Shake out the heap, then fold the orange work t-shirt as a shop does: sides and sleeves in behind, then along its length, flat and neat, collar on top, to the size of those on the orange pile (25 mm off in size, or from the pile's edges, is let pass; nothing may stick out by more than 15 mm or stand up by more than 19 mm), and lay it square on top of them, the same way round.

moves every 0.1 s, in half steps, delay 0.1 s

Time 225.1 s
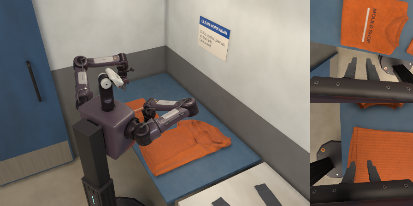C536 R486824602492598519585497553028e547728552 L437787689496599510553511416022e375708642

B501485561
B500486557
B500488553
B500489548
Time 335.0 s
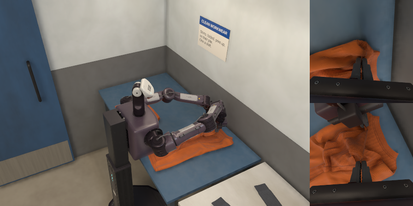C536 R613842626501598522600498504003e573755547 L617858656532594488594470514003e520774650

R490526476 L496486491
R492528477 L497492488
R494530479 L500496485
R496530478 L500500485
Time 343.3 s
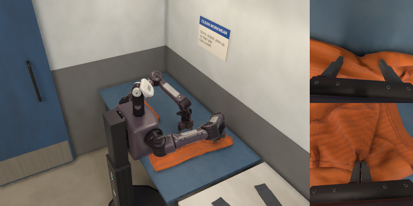C536 R610859618500597523600499504003e577762539 L556856632503600496587500550088e499754675

L498520499
L498510499
hold
hold
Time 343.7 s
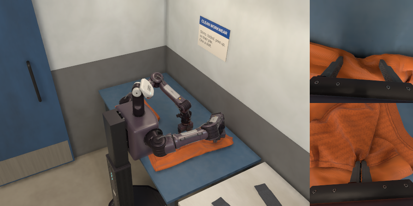C536 R610859618500597523600499504003e577762539 L556860632503600496587500550088e500757675

L494502502
L490504503499500502503
L485504506
L479502507
L475502508
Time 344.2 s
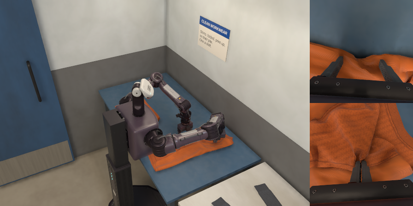C536 R610859618500597523600499504003e577762539 L555860632502600495587500550088e500757676

L474504511
L472502511e486496510
L470502510501498502504e486494510
L473502509
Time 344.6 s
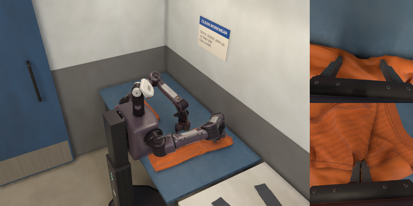C536 R610859618500597523600499504003e577762539 L550860634503600495587500550091e496757678

L477502508500500500500
L481502507
L485502506
hold
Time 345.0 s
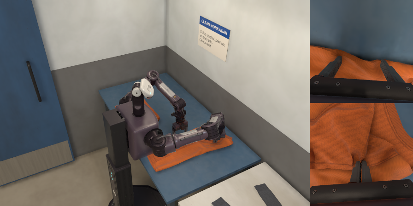C536 R610859618500597523600499504003e577762539 L546860636503600495586500550095e492756681

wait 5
L496500499
hold
hold
R498500499500500500515
R498498499 L496498501
R499496498 L496494501
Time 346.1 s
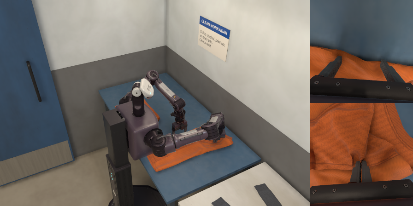C536 R610859618500597523600499504003e577762539 L545860636503600495586500550095e492756681

R502496499 L498490499
R504496499 L498484499
R506496498 L498480499
R506496498 L498476499
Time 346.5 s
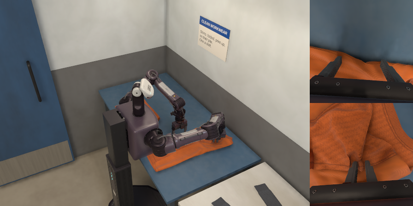C536 R611859618500597523600499504018e577762539 L545858636502600495586500550095e491755681

R504494499 L499472498
R500492500 L499470498
R498492501 L498480501
hold
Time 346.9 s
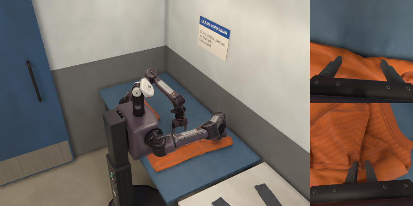C536 R612858618500597523600499504018e577762540 L545852636503600495586500550095e490753681

L499498498
hold
hold
hold
R497488497 L502490501
